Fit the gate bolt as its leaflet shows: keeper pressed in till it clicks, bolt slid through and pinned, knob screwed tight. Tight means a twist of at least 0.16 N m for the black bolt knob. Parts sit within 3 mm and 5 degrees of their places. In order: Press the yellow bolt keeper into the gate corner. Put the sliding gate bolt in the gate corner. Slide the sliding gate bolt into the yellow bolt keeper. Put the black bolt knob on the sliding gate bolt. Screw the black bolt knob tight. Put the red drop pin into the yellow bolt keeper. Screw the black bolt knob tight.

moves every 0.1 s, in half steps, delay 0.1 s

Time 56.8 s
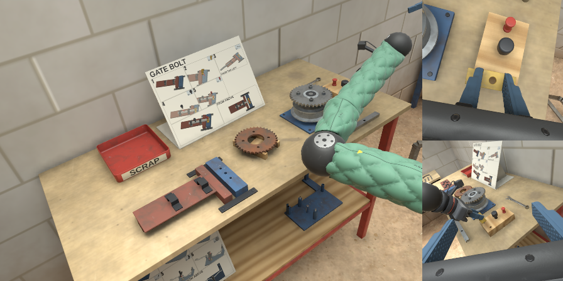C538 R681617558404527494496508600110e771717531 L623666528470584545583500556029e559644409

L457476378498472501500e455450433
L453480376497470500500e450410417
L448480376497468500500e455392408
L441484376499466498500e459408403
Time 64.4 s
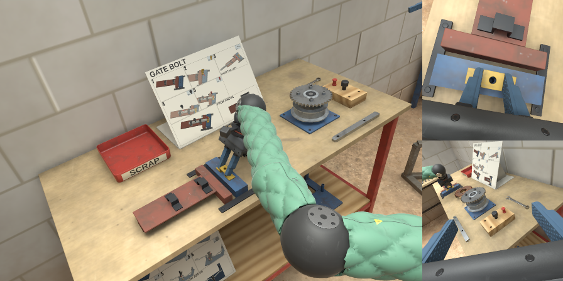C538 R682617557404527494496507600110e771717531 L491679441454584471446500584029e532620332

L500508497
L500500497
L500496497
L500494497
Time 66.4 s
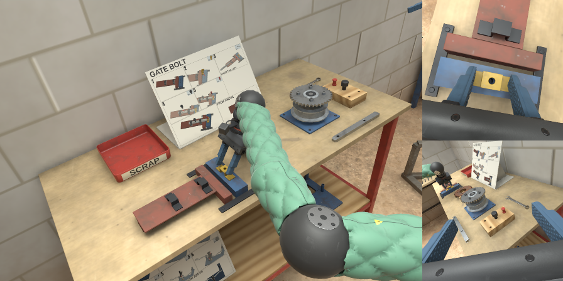C538 R681617558404527494496507600110e771717531 L493673441455585472447500585048e533616330

L593458493505500491500e506472495
L617472497507500489500e510460500
L628480501507498487500e508470507
L629486505507498487497e506480513
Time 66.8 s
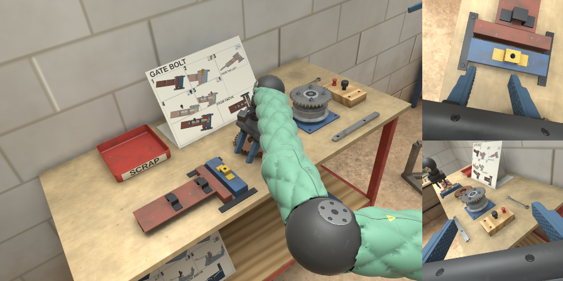C538 R681617557404527494496507600110e772717531 L510665441459588475447500585048e534610327

L628490511507500487500e510466523
L630494520508500484500e510468533
L629496525508500484500
L630498533508500484500
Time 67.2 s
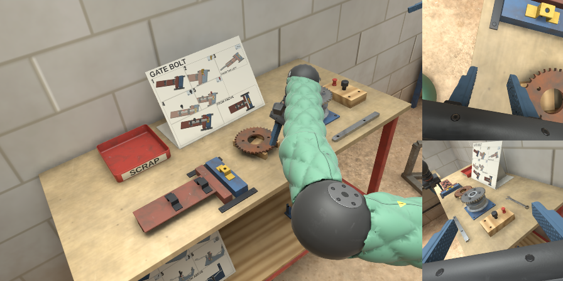C538 R681617558404527494496508600110e771717531 L538663444468593480447500585045e536603330

L626500541509500485500
L624504547509500485497e507504571
L622506552509500485497
L621506560509500485500
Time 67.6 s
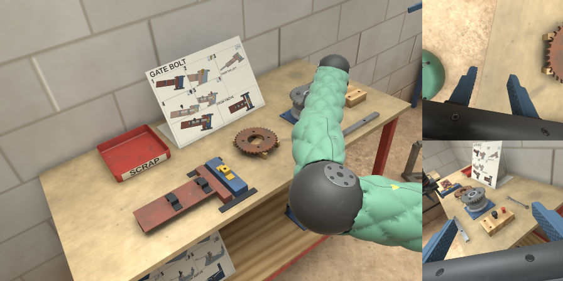C538 R681617558404527494496508600110e771717531 L568664454478597487447500585045e538602345

L615510565508500484500
L613514572508500484500
L605516575509498485500e521518595
L603520579510500487500
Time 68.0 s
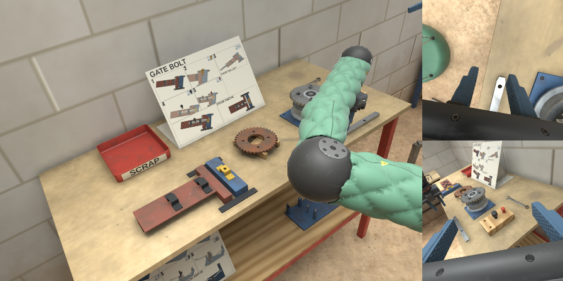C538 R681617558404527494496508600110e771717531 L589666467487599491447501585042e540604359

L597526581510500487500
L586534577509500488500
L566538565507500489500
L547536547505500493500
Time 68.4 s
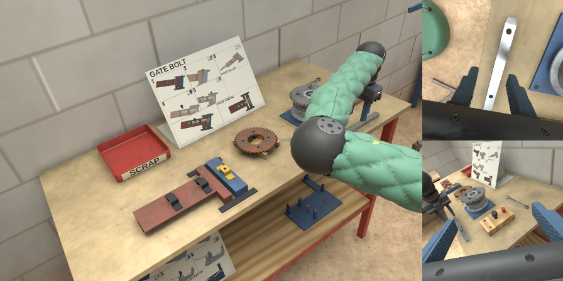C538 R681617558404527494496508600110e771717531 L610672485496600497447500585042e546609379

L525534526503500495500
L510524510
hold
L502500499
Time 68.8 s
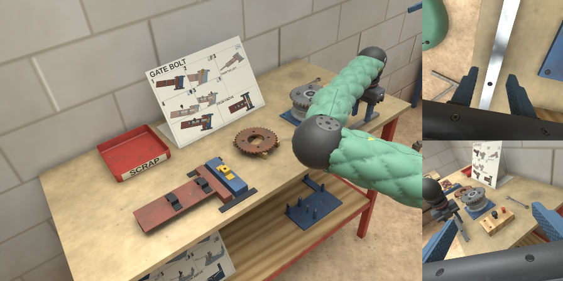C538 R681617558404527494496508600110e771717531 L616680493500600499447501585042e548614387

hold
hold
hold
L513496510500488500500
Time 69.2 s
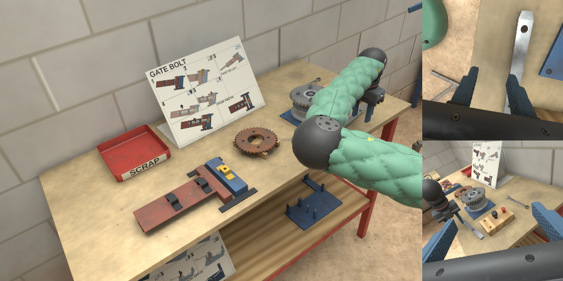C538 R681617558404527495496508600110e771717531 L617680493500600500447500585042e548615387

L526496520500478500500
L526498520501480502500
L516498513501486502500
L512496509500488500500
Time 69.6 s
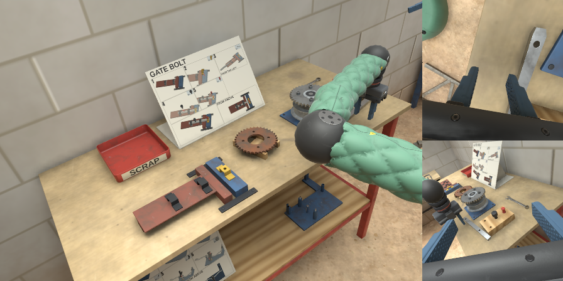C538 R682617558404527494496508600110e771717531 L621680497500600500437500578042e551614392

L511496507502488499500e516488520
L512498509502490499500e520474520
L520498510500492500500e536438523
L523498510499490498500e560388524
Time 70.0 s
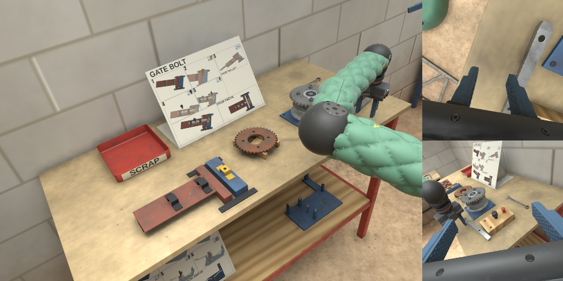C538 R681617557404527494496507600110e771717531 L623680499500600500431500572042e554609394

L513494510500488500500e580354521
L513492513501484502500e594362525
L518494516501480502500e604382532
L511496511502486499500e574432526
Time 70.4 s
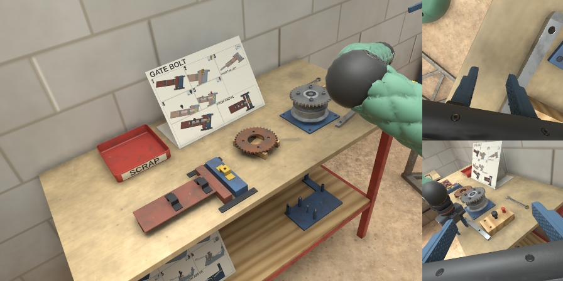C538 R682617558404527495496507600110e772717531 L627680502500600500425500566042e570581398

L501496504502494499500
hold
hold
L496496511500508500497
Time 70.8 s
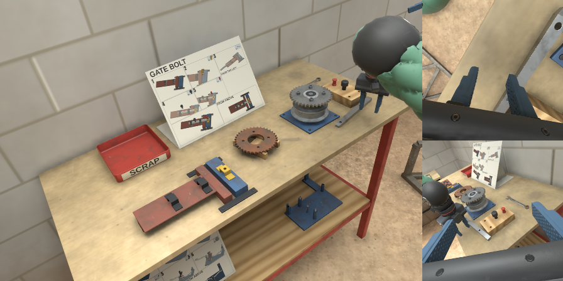C538 R681617558404527494496508600110e771717531 L628680504500600500420500560042e579570400

L491496527500514500491
L484498541500518500500
L479498545501520502500
L480498539501518502500
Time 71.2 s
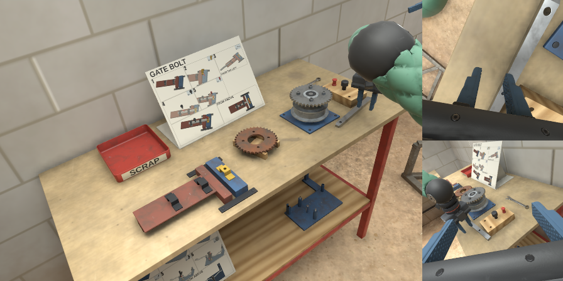C538 R682617558404527495496508600110e771717531 L626680510500600500426500567033e578574403

L485496527500514500500
L494496512500508500500
L498496501500502500497
hold
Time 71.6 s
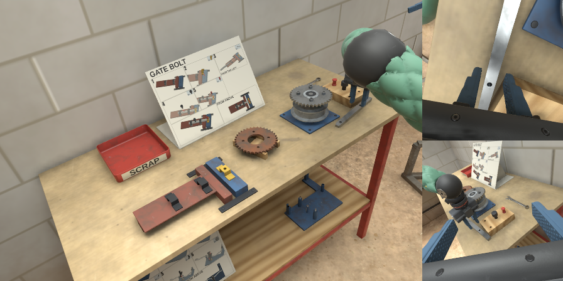C538 R681617558404527494496508600110e771717531 L622680516500600499434501575033e578579406

hold
hold
hold
L500516497501502502500
L499532498
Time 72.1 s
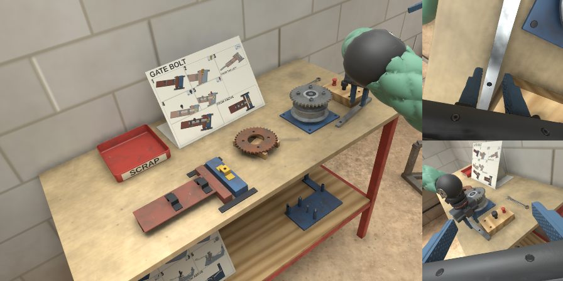C538 R681617558404527494496508600110e771717531 L622680517500600500433500574030e578579407

L500538500
L500532500
L500518497
hold
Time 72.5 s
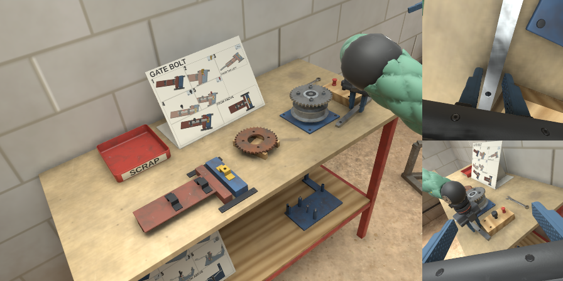C538 R681617558404527494496508600110e771717531 L622687517500600500434500575029e578582408

L499508496502500499470
hold
L499508496500500500500
hold
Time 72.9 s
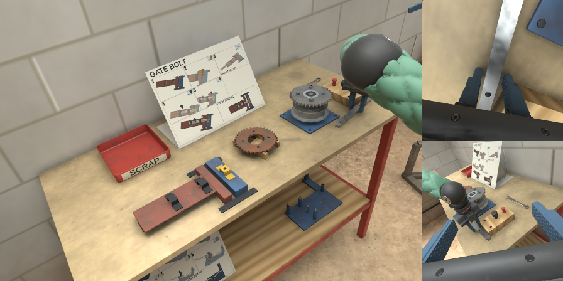C538 R681617558404527494496508600110e771717531 L622687517500600501434499575030e578582408

hold
hold
hold
hold
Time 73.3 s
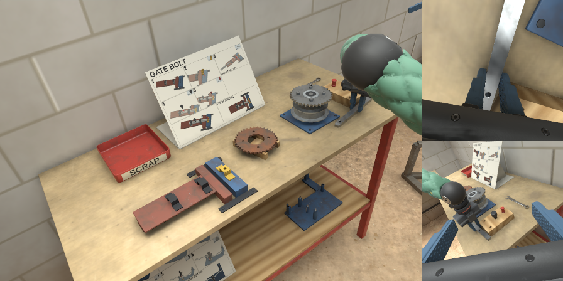C538 R681617558404527494496508600110e771717531 L622687517499600501434499575020e578582408

L501500494
L501488494
L501476494
L502464496
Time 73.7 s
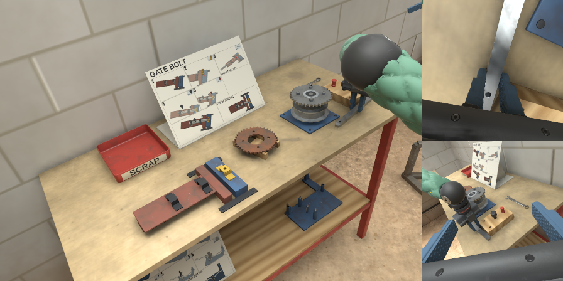C538 R681617558404527494496508600110e771717531 L622687517500600501434499575020e578582408

L502468496
L500480497
hold
hold
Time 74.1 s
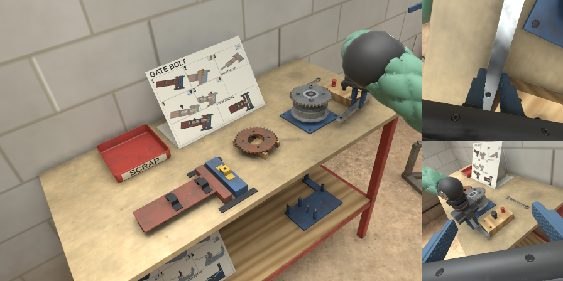C538 R681617558404527494496507600110e771717531 L622683517500600501434499575020e578579407

L500494497
L498484491500502500500
L495466484500506500500
L484452464500512500500
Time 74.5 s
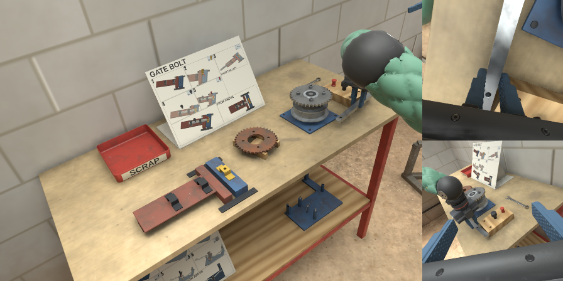C538 R681617558404527494496508600110e771717531 L621680515500600501435500576020e577578405

L470448437500522500500
L455452413500532500500
L442456398500538500500
L436462390498542501500
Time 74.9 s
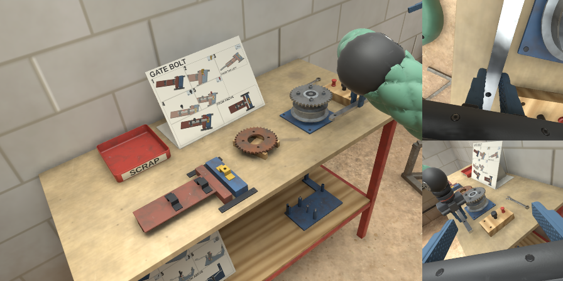C538 R681617557404527494496507600110e771717531 L615672501500600501451499587020e570574392

L432468388498546501500
L431472389500546500500
L426476390500546500500
L421478389497548500500e448528388
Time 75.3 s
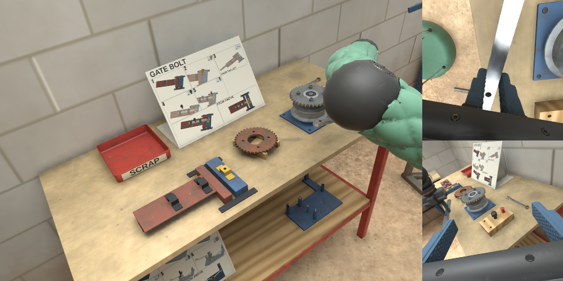C538 R681617558404527494496508600110e771717531 L600666478500600501483499598020e556574367

L418480396497550500500e455530391
L414482397498550501500e458536388
L411484400498550501500e462540387
L406486403500550500500e469544390
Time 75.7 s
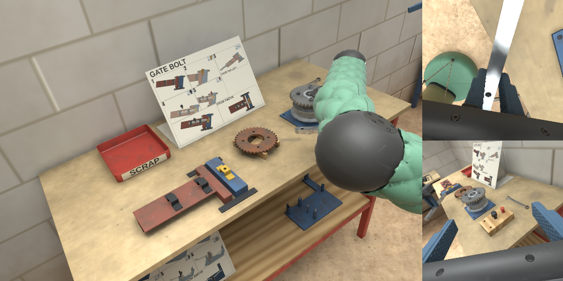C538 R681617558404527494496507600110e771717531 L582663455500600500520500598020e546580340

L405486409500550500500e475546395
L401488410498552501500e480548401
L398490415498552501500e487548409
L394490420500552500500e492546415
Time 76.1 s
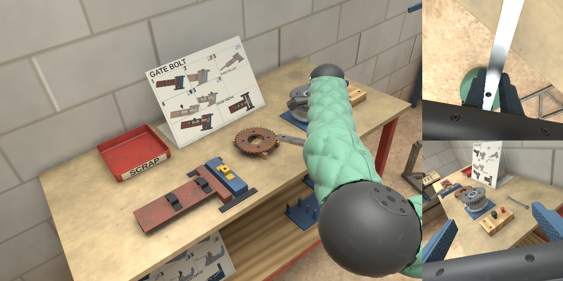C538 R681617557404527494496507600110e771717531 L559661433501600500560500580020e541592308

L391492426500552500500e495544425
L385492428500552500500e496542434
L386494432498552501500e498540446
L382494438500552503500e498538456
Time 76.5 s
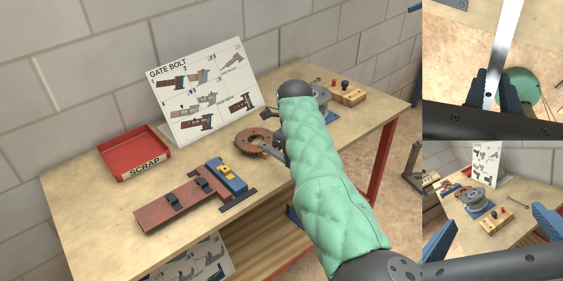C538 R681617557404527494496507600110e771717531 L534660418501600499587499550020e541601291

L381496443501550502500e498534466
L378496448500552500500e497530477
L373500452500552500500e495526491
L373500458501552502500e492522503
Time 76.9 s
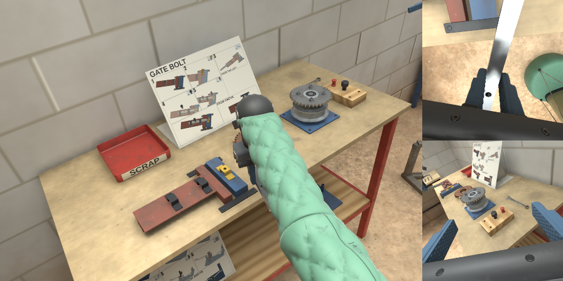C538 R681617557404527495496507600110e771717531 L512660408501600499598499518020e541606285

L372500463501550502500e491518512
L370502467500550503500e488514527
L371504472500550503500e486516537
L370504477501550502500e481516550
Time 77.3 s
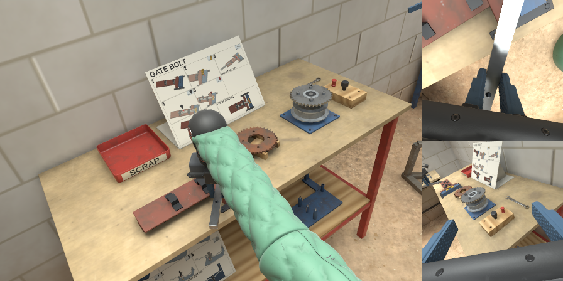C538 R681617557404527495496507600110e771717531 L484661399500600499598500479020e540610285

L371506482501548502500e480516562
L369508486500548503500e478516579
L371510492500546503500e478518591
L369512496501546502500e475520611
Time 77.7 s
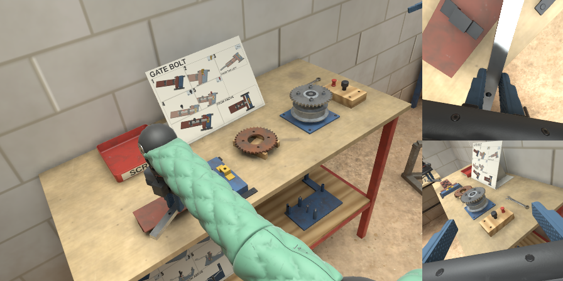C538 R681617557404527495496507600110e771717531 L456664395500600499584499445020e537613295

L372516499501544502500
L384522502500540503500
L397526505500536503500
L427526504500524503500
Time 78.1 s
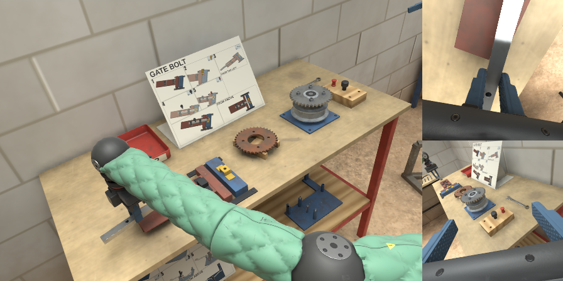C538 R681617557404527495496507600110e771717531 L429670395500600500562500422020e532618317

L457526503500516503500
L480518500
L497506500
L503496498500500500500
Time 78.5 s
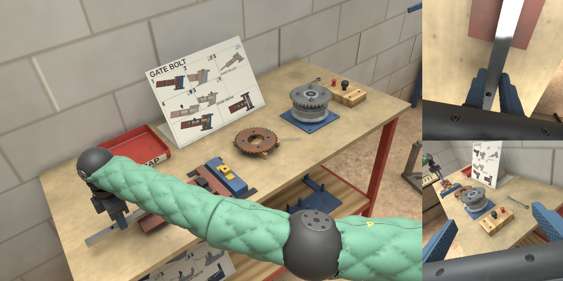C538 R681617557404527494496507600110e771717531 L420675395499600499554500416020e531624332

hold
L503496500
hold
L504502502502500499500
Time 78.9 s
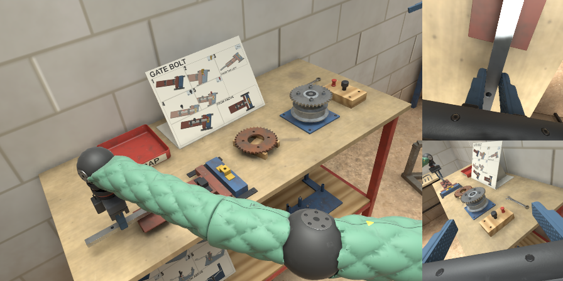C538 R681617558404527495496507600110e772717531 L420676395499600499554500416020e531624333

L504510502
L508514504502502499500
L515510506
L522502508
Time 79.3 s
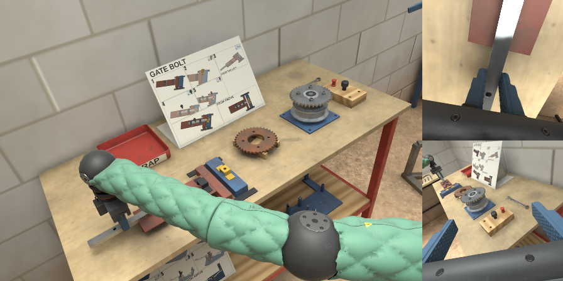C538 R681617558404527494496507600110e771717531 L420679396500600500553500415020e531625334

L526496510
L527492512
L528494513
L530494515
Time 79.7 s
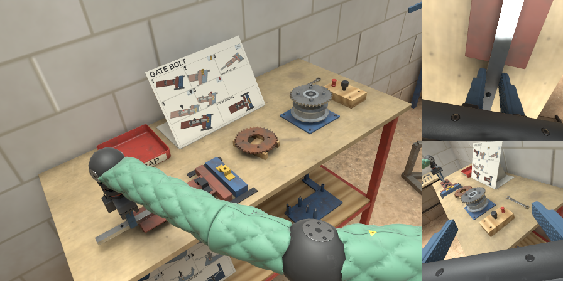C538 R681617557404527494496507600110e771717531 L426679400499600500553500415020e531624327

L532494515
L540494522502500499500
L548494526
L549494527
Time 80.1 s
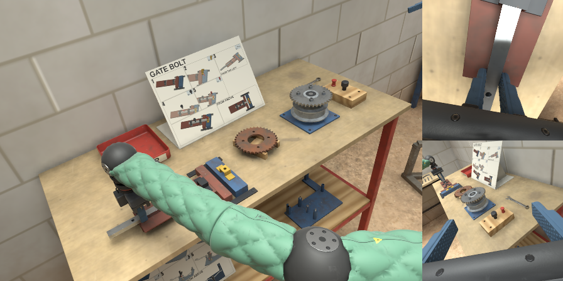C538 R681617557404527494496507600110e771717531 L433680404500600500553500415020e531624323

L548494526e499498506
L545494525500500497500e501496512
L536494520
L530494515
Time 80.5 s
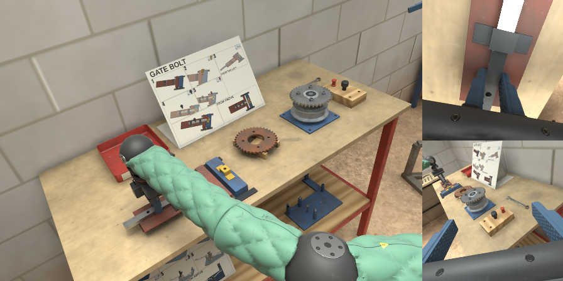C538 R681617557404527494496507600110e771717531 L443680411501600500553500415020e532621319

L526494513
L519494508
L510494503
hold
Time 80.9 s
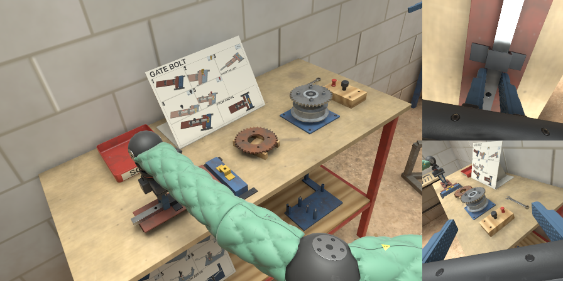C538 R681617558404527494496507600110e771717531 L447680413501600500553500415020e532621318

hold
L502496499500500500513
hold
hold
L502498496
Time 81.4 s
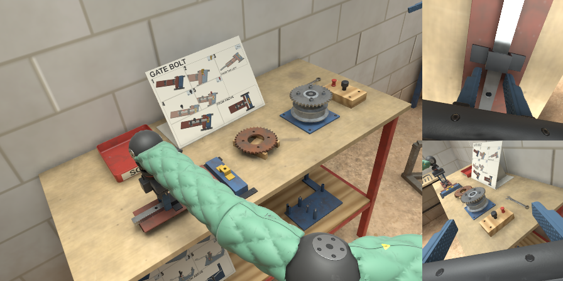C538 R681617557404527494496507600110e771717531 L447679413501600500553500415033e532621318

L498500494
L480500485
L461500473
L438500457
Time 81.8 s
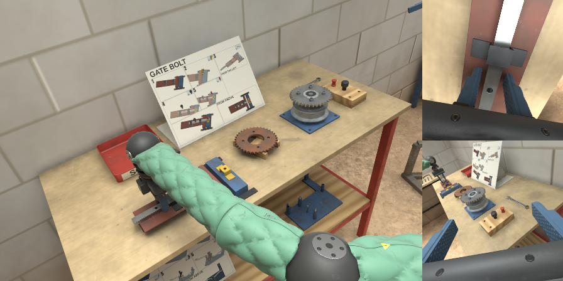C538 R681617558404527494496508600110e771717531 L443680410501600500553500415033e532622320

L424502448503500500500
L417502446
L422500449
L439500459
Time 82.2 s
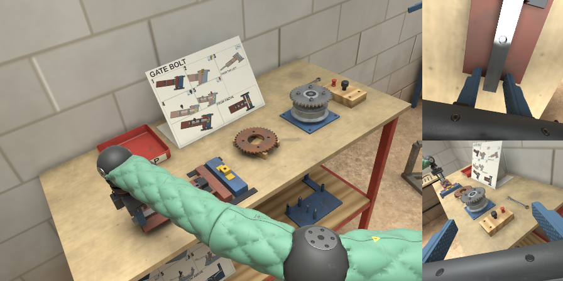C538 R681617557404527495496507600110e771717531 L427680401502600502553501415033e531625325

L458498469
L479496483
hold
hold
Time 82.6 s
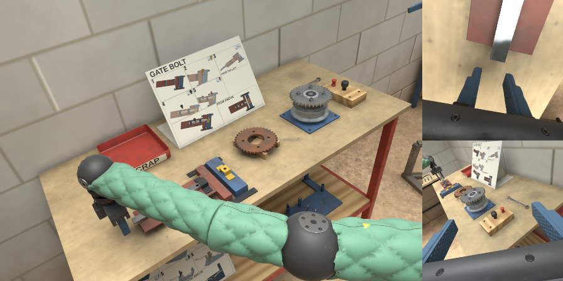C538 R681617558404527494496508600110e771717531 L419680396501600501553500415033e531627334

L503498498498500501477
hold
hold
hold
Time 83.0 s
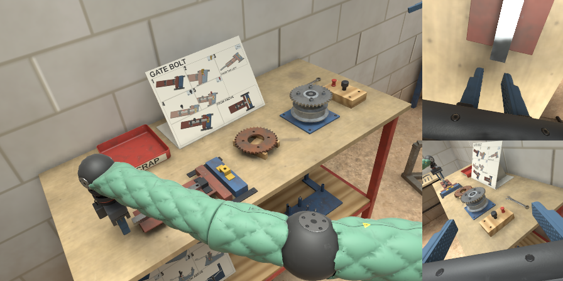C538 R681617558404527494496507600110e771717531 L419681396501600501553500415017e531627335

hold
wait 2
L511498501
L522498508
L532498515
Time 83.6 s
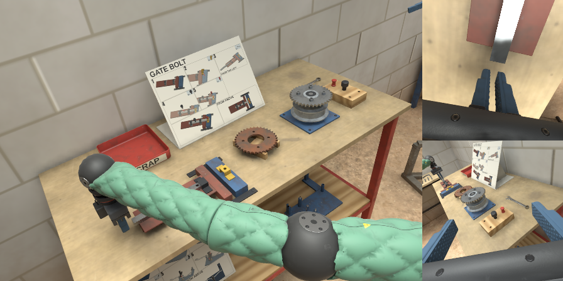C538 R681617558404527494496508600110e771717531 L420681396501600501553500415010e531627334

L542498521
L547496524e501494489
L552498528e499492493
L552496528
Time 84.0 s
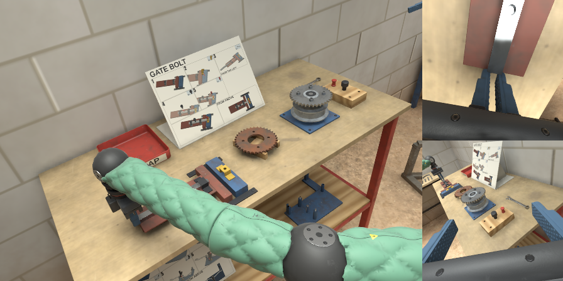C538 R681617557404527494496507600110e771717531 L428681401500600500553500415010e531625326

L552498530
L548496526
L544496524
L535496518
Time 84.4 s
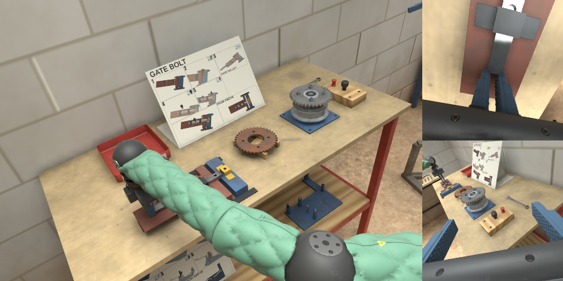C538 R681617558404527494496508600110e771717531 L439681408500600500553500415010e532622319

L524498511
L518498506
L515498506
L510498503
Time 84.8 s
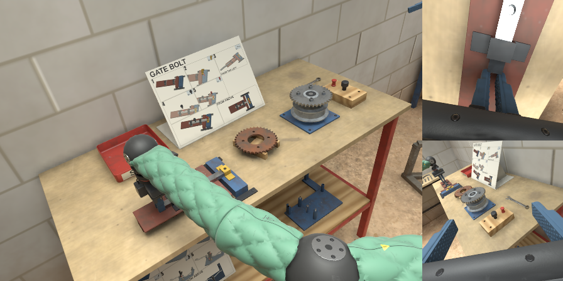C538 R681617558404527494496507600110e771717531 L444681411500600500553500415010e532622318

hold
hold
hold
L495482494
L490464490
